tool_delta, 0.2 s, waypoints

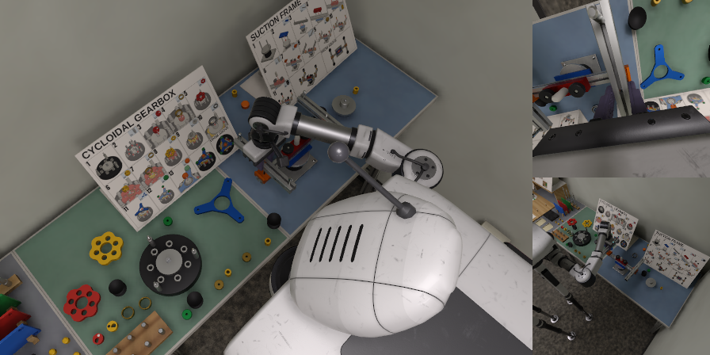R 8 1050 580, 0 100 1, -71 1 -70, 25. Base. Camera 1227, 1 89 45, 100 -1 0

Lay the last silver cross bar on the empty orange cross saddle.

R500500501500500500476 B500500500
